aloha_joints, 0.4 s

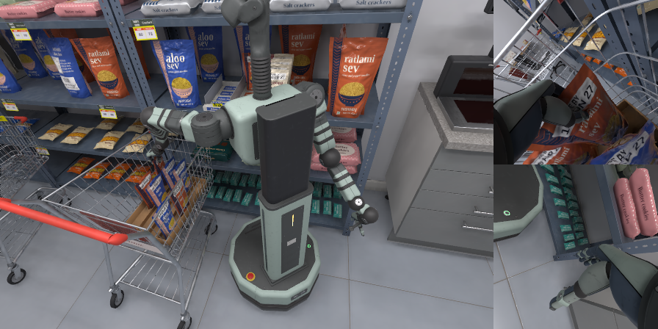R joints -16 12 8 44 16 84 28, -214 -354 490, -19 -13 -97, 94 -30 -15, 81, tips 13 -10 103, 18 89 104, 3 90 105, -11 90 102. L joints 89 34 31 67 28 22 -1, 582 418 677, 9 -1 -100, -71 -70 -6, 4, tips 13 -27 105, 18 -44 106, 3 -44 105, -11 -39 103. Torso joints 681. Base. Camera -704 392 1631, 69 -28 -67, -44 -90 -8
[1.549, 0.602, 0.548, 1.175, 0.484, 0.382, -0.009, 0.05, 0.013, -0.027, 0.105, 0.018, -0.044, 0.106, 0.003, -0.044, 0.105, -0.011, -0.039, 0.103, -0.282, 0.217, 0.146, 0.766, 0.278, 1.471, 0.481, 1.00, 0.013, -0.010, 0.103, 0.018, 0.089, 0.104, 0.003, 0.090, 0.105, -0.011, 0.090, 0.102, 0.681, 0.000, 0.000, 0.000]

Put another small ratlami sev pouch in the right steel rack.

[1.852, 0.691, 0.521, 1.418, 0.652, 0.375, -0.015, 0.00, 0.012, -0.032, 0.104, 0.018, -0.043, 0.105, 0.003, -0.044, 0.105, -0.011, -0.038, 0.102, -0.282, 0.217, 0.146, 0.766, 0.278, 1.471, 0.481, 1.00, 0.013, -0.010, 0.103, 0.018, 0.089, 0.104, 0.003, 0.090, 0.105, -0.011, 0.090, 0.102, 0.682, 0.000, 0.000, 0.000]
